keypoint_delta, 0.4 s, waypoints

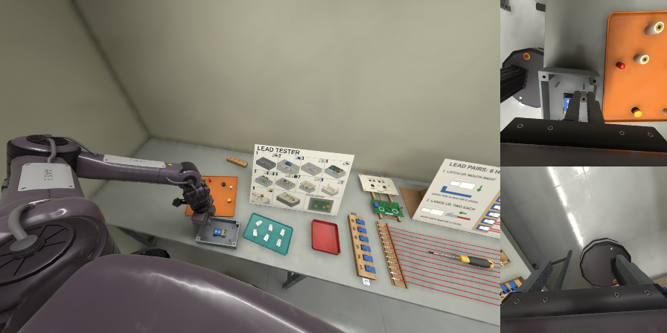R 446 596 -176, 0 100 0, -49 0 -87, 110. L -181 687 298, 0 100 0, 14 0 99, 11. Base. Head 23 49. Camera 757, 0 75 66, 100 0 0

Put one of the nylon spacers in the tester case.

R500500499 L499502500500500495501500505 B500500500
